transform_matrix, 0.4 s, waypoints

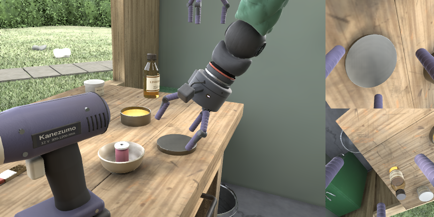R 640 -191 1059, 0 0 -100, 0 100 0, 102. L 598 99 834, 48 12 -87, 84 22 50, 102. Camera 396 662 1098, 37 -87 -33, -91 -40 3
right matrix: -1.000 0.000 -0.002 0.640 0.000 1.000 0.000 -0.191 0.002 0.000 -1.000 1.059; gripper: 0.102
left matrix: -0.248 0.839 0.485 0.598 0.969 0.216 0.122 0.099 -0.003 0.500 -0.866 0.834; gripper: 0.102

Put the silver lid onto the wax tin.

right matrix: -1.000 0.000 -0.001 0.639 0.000 1.000 0.000 -0.191 0.001 0.000 -1.000 1.059
left matrix: -0.249 0.838 0.486 0.612 0.969 0.217 0.122 0.103 -0.003 0.501 -0.865 0.819
